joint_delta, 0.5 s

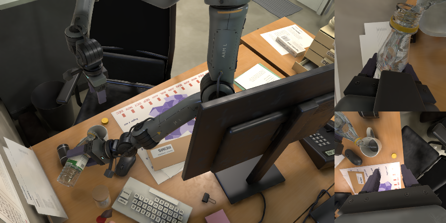R joints -26 16 -29 121 -38 -90 -87, 181 -97 947, 0 0 -100, -38 -92 0, 58. L joints 10 18 -65 63 3 13 -74, 400 -31 842, 53 -74 -41, -19 37 -91, 66. Torso joints 650. Base. Camera 676 448 1765, -55 -27 -79, -52 85 7

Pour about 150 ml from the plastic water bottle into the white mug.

L502503496508504493490490 B500500500
